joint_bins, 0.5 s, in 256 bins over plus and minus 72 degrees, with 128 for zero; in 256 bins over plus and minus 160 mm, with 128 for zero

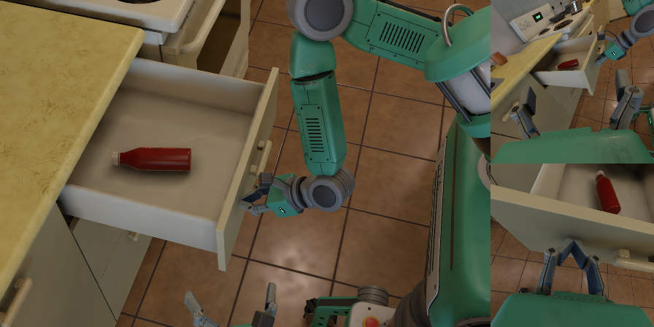R joints 114 -2 38 128 36 77 153, 453 -92 102, 79 -3 -61, -4 -100 0, 0. L joints 141 52 12 137 89 -30 -11, 414 177 271, 43 -88 -22, -90 -40 -16, 116. Torso joints 255. Camera 305 537 1162, 13 -56 -82, -97 -24 0

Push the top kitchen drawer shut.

127 131 122 108 123 113 119 0 128 128 128 128 128 128 128 255 128
